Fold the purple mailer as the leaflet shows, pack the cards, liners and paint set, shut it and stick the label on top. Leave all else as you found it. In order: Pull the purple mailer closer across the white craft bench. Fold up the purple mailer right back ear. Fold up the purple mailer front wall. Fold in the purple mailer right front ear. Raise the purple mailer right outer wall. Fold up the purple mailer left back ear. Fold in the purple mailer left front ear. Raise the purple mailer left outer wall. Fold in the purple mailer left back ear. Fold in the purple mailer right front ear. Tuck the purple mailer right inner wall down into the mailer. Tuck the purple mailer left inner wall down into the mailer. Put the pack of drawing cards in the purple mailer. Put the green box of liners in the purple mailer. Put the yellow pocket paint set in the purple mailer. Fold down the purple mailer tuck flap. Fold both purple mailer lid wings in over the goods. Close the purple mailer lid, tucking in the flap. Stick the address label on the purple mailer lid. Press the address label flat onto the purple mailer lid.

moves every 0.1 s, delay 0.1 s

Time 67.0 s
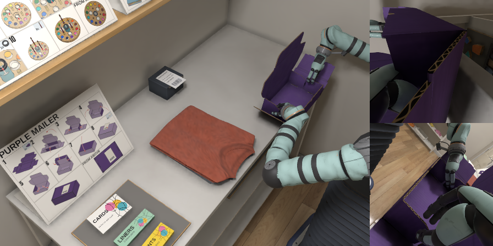C547 R643768568496600496436495424020t512523604i518555605m503556605e720740556 L596780528443569545441504419000t512466604i518457605m503455606e575748424

R511479495509506504500t500497500i500503500m500503500
R511483496508505503500
R506490498504503502500
R501496499
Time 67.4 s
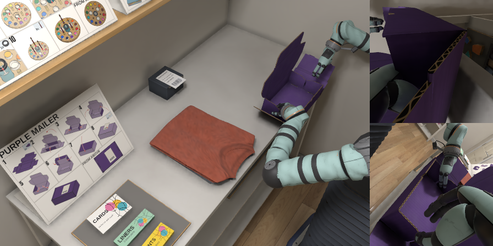C547 R648759567491599509430500429027t512520604i518559605m504559605e729738556 L596780528443569545441504419000t512466604i518457605m503455606e575748424

hold
hold
hold
Lm502515490
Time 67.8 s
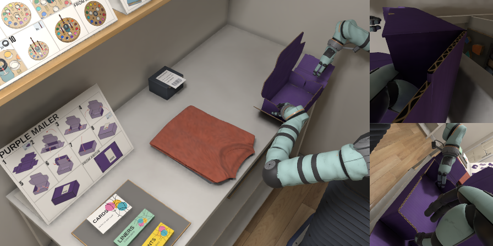C547 R648758567490599510429500429028t512519604i518559605m504560605e730738556 L596780528443569545441504419000t512466604i518457605m503456606e575748424

R507501499502500503500t501499500i500501500
R519504499505501507500
R530508498507502511500t501498500i500502500m500501500e535523476
R537511498509502513500t500499500e540529465
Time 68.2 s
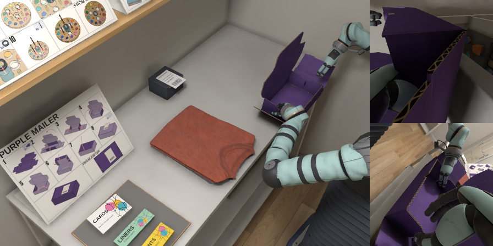C547 R653759567483597515429498430029t513519604i518560605m504560605e735740553 L595780528443569545441504419000t512466604i518457605m503456606e575748424

R536514498510502514500t500499500m500502500
R531516499511501514500t500499500
R523519501512501514500
R514522503512501514500
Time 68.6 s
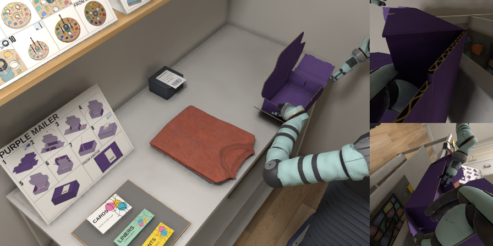C547 R667766567463588530428493431032t513518604i518561605m504562605e751753535 L596780528443569545441504419000t512466604i518457605m503456606e575748424

R508524503512501513500
R507524503513501513500
R507524503513501514500e485527456
R507524503513501513500e482523459 Lt507465478i498522487
